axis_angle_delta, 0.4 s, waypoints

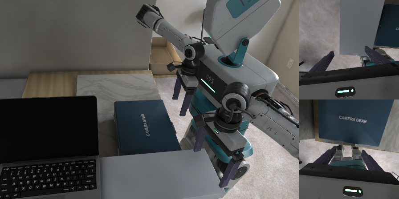R 244 -38 1079, 6 -1 -100, -22 -98 -1, 104. L 350 320 1147, 0 0 -100, 0 -100 0, 128. Base. Camera 770 664 1749, -38 -70 -61, -91 40 10

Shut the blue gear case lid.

done
